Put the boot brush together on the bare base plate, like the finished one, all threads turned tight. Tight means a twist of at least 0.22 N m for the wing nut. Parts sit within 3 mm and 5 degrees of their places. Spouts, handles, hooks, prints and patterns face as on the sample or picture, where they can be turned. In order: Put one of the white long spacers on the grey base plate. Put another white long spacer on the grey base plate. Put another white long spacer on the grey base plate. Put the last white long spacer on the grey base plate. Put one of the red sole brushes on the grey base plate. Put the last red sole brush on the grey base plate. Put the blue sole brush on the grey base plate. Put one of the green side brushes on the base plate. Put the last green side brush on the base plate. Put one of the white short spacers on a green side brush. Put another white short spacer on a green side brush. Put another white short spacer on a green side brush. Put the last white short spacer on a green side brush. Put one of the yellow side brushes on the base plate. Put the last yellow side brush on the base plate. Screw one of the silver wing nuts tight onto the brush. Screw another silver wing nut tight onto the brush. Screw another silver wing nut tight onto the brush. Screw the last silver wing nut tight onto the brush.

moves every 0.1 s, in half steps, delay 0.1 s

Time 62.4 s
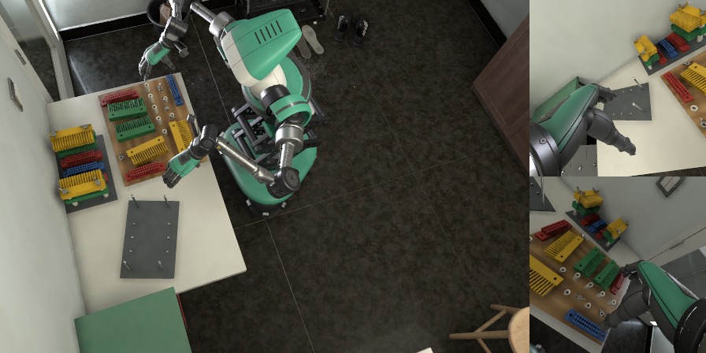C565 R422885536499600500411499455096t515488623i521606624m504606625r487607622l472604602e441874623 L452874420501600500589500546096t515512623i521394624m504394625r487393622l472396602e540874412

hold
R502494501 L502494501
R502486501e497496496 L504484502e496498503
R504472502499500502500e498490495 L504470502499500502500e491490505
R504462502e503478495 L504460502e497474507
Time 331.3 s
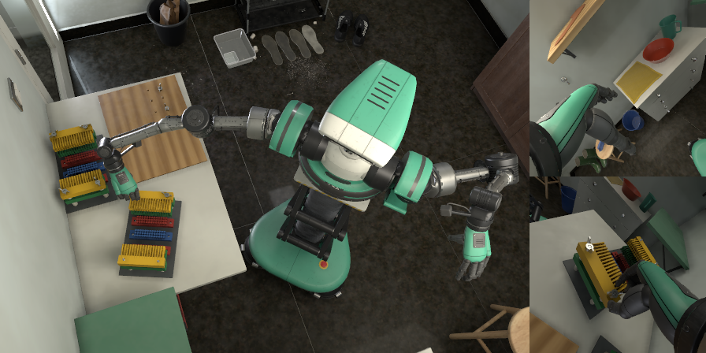C565 R405905414500600499551500414013t515528625i515567626m506544574r490540566l478539560e467839451 L659822332500600500494500600096t515512623i521394624m504394625r487393622l472396602e710822404

R499502502500504500500t504537483i506465483m500500497l501500497
R499500502502530501500i505469484m500500497r500500497
R501500503502560501500t504532484i504469483m500500497r500500497l501501498
R501500503500578500500t505533483i505468483m500500497l500500498
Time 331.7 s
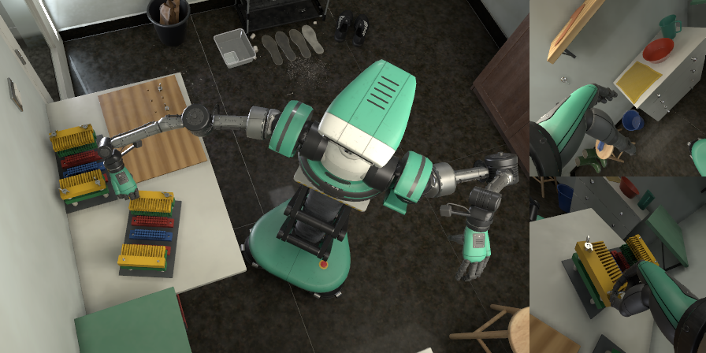C565 R405906414500600501539501408002t514535623i517560623m506544570r490540562l479539556e469835461 L659822332500600500494500600096t515512623i521394624m504394625r487393622l472396602e710822404

R497500501497586501500t507529487i504473487m500500497r500500497l500500498
R496500500499588502500t510521492i503480492m500500497l500500498
R495500502499588502500t512514496i500488496m500500497r500501497l500501498
R495500502499582502500t514505499i497496499m500500497l500501498e524462542
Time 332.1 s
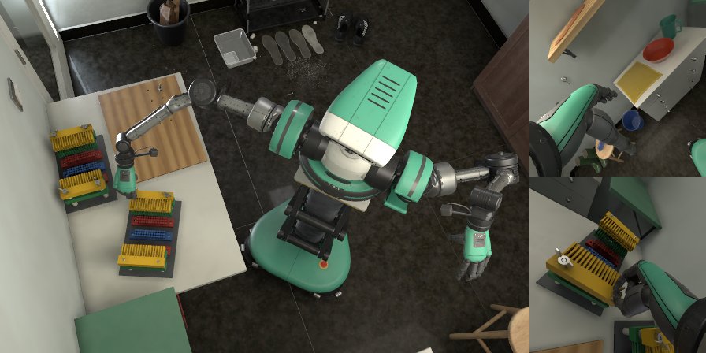C565 R406906414500600501482501402000t508536622i521559624m506544566r490540559l479540554e474824475 L659822332500600500494500600096t515512623i521394624m504394625r487393622l472396602e710822404

R495500502499576502500t510501501i495500500m500500497r500501497l500501498
R495500502499562502500t509499501i498502500m500501498r500501498
R496500505499538502500t510499501i498503500m500501501r500501500l501500500
Rt511501501i498501501m500500503r500500503l501500502
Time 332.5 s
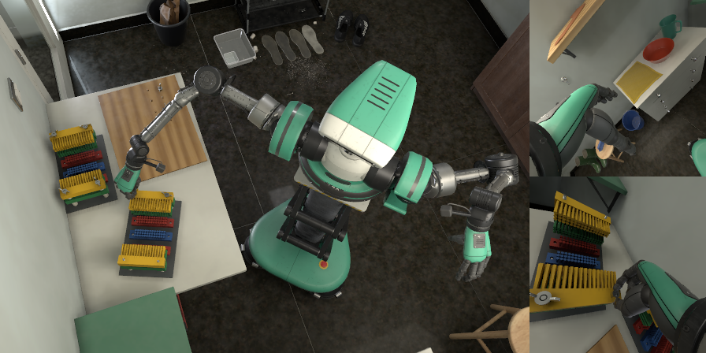C565 R406906414501600500439501420003t505534622i518559624m507544563r490542556l478541551e477818478 L659822332500600500494500600096t515512623i521394624m504394625r487393622l472396602e710822404

Rt514504500i498499500m500499504l501499503
R493500506t516508499i498495499l500500502
R495502506500510500500t515506500i498497499m500500499r499501499l500500499
R494500508502528501500t514504501i498499500m500501498
